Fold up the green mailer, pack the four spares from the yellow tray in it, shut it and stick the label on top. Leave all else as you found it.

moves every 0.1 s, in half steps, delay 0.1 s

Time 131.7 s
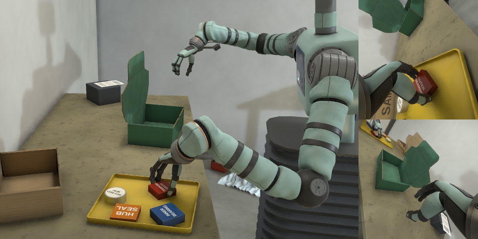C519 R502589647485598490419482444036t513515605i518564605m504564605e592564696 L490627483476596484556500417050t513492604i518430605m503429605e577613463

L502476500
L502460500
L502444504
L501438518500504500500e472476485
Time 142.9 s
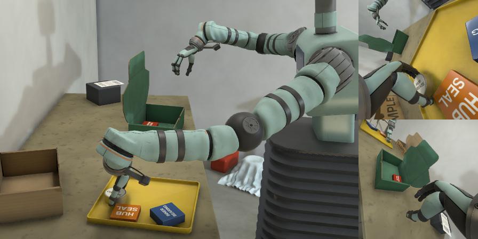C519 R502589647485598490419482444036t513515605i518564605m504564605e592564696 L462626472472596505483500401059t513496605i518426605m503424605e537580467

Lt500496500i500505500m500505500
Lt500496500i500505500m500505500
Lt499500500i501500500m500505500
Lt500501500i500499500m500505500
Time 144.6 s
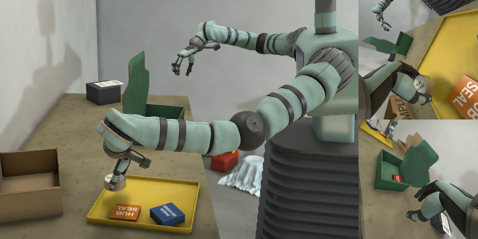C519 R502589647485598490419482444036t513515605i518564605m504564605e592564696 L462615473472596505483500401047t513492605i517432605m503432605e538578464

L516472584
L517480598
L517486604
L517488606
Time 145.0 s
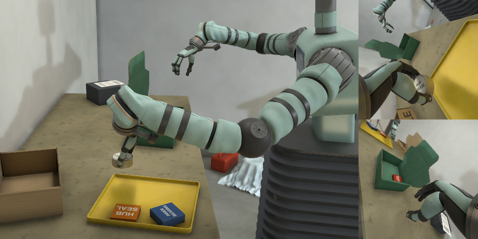C519 R502589647485598490419482444036t513515605i518564605m504564605e592564696 L465608494471596504483500401047t513492605i517432605m503432605e541584464

L517488606
L517486606
L515486606e481518543
L515486604
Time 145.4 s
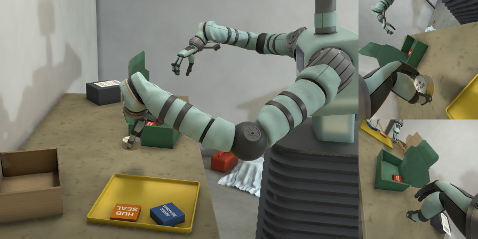C519 R502589647485598490419482444036t513515605i518564605m504564605e592564696 L468607514472596504483500401047t513492605i517432605m503432605e539586468

L515488604
L515486602
L515486604
L515486602
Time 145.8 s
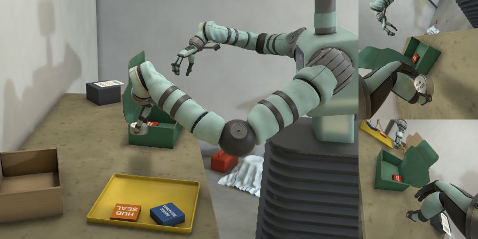C519 R502589647485598490419482444036t513515605i518564605m504564605e592564696 L471604537472596504483500401047t513492605i517432605m503432605e534588478

L515486602e480502567
L515490600
L513496596t499487498
L504514580
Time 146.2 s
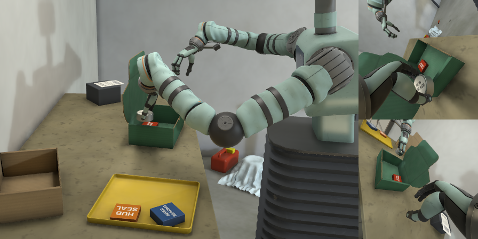C519 R502589647485598490419482444036t513515605i518564605m504564605e592564696 L473603560472596505483500401047t513492605i517432605m503432605e529588492

L496532564
L489552544
L487564524
L490566510
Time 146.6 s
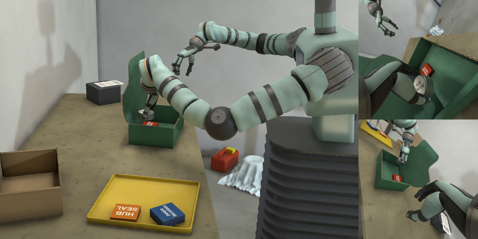C519 R502589648485598490419482444036t513515605i518564605m504564605e592564696 L472610576472596505483500401047t512492604i517432605m503432605e528589504

L496560504
L498546500
L502532498
L502518496
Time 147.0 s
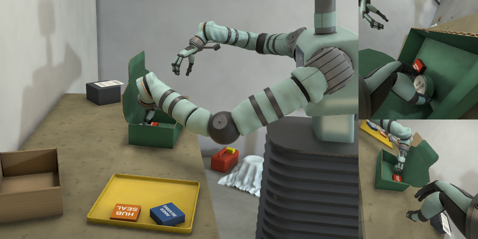C519 R502589647485598490419482444036t513515605i518564605m504564605e592564696 L471623578472596505483500401047t512492604i517432605m503432605e531594507

L502508496
Lt502487499
hold
hold
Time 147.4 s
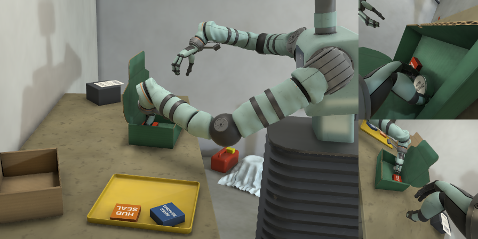C519 R502589648485598490419482444036t513515605i518564605m504564605e592564696 L471626578472596505483500401047t512492604i517432605m503432605e532595507

hold
hold
L502496496
L502496494
hold
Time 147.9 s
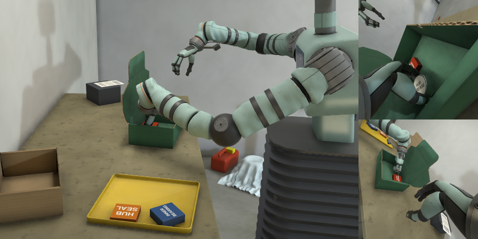C519 R502589648485598490419482444036t513515605i518564605m504564605e592564696 L470626578472596505483500401047t513492604i517432605m503432605e532595507

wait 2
Lt500493500i500504500m500502500
Lt499500500i500501500m500501500
Lt500501500i500499500m500499500
Lt500501500i500498500m500498500
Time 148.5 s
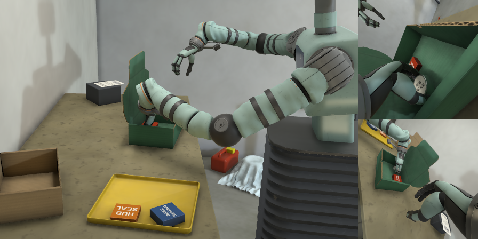C519 R502589648485598490419482444036t513515605i518564605m504564605e592564696 L470626577472596505483500401049t513493604i518432605m503431605e532595507

Lt500501500i500497500m500497500
Lt500502500i500497500m500497500
Lt500507500i500492500m500492500
Lt500512500i500487500m500487500
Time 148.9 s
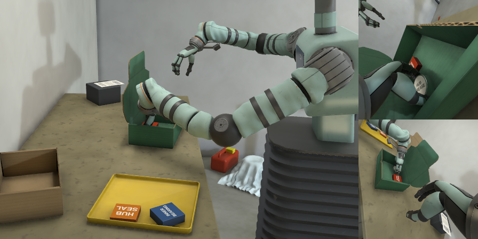C519 R502589648485598490419482444036t513515605i518564605m504564605e592564696 L470626577471596505483500401053t513495604i518429605m503429605e532595507

Lt500512499m500486500
Li500493500
Li500496500
Lt500502500
